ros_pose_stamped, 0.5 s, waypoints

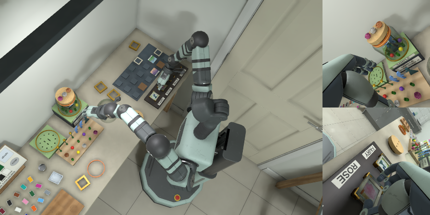R 293 -369 28, -1 1 -100, 31 95 0, 26, tips 13 12 91, 14 65 92, 5 37 54, -8 36 48. L 561 36 267, 0 0 -100, -100 0 0, 81, tips 13 10 103, 18 -89 104, 3 -89 105, -11 -90 102. Base. Camera 278 449 1526, -1 -41 -91, -95 -28 14
right_pose: {position: {x: 0.2934, y: -0.3685, z: 0.0284}, orientation: {x: -0.157, y: -0.988, z: -0.003, w: 0.003}}
right_gripper: {position: 0.0260}
right_thumb: {thumb_x: 0.0128, thumb_y: 0.0124, thumb_z: 0.0909}
right_index: {index_x: 0.0136, index_y: 0.0651, index_z: 0.0918}
right_middle: {middle_x: 0.0051, middle_y: 0.0370, middle_z: 0.0544}
right_ring: {ring_x: -0.0084, ring_y: 0.0357, ring_z: 0.0483}
left_pose: {position: {x: 0.5613, y: 0.0362, z: 0.2667}, orientation: {x: -0.707, y: 0.707, z: 0.001, w: 0.000}}
left_gripper: {position: 0.0806}
left_thumb: {thumb_x: 0.0126, thumb_y: 0.0103, thumb_z: 0.1033}
left_index: {index_x: 0.0178, index_y: -0.0890, index_z: 0.1043}
left_middle: {middle_x: 0.0034, middle_y: -0.0895, middle_z: 0.1053}
left_ring: {ring_x: -0.0106, ring_y: -0.0901, ring_z: 0.1021}
base: {forward: 0.0000, left: 0.0000, turn_left: 0.000}

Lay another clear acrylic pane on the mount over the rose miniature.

right_pose: {position: {x: 0.2934, y: -0.3684, z: 0.0255}, orientation: {x: -0.155, y: -0.988, z: -0.001, w: 0.001}}
right_gripper: {position: 0.0113}
right_thumb: {thumb_x: 0.0133, thumb_y: 0.0155, thumb_z: 0.0900}
right_index: {index_x: 0.0139, index_y: 0.0615, index_z: 0.0907}
right_middle: {middle_x: 0.0051, middle_y: 0.0370, middle_z: 0.0543}
right_ring: {ring_x: -0.0083, ring_y: 0.0358, ring_z: 0.0482}
left_pose: {position: {x: 0.5613, y: 0.0363, z: 0.2667}, orientation: {x: -0.707, y: 0.707, z: 0.001, w: 0.000}}
base: {forward: -0.0002, left: 0.0002, turn_left: 0.000}
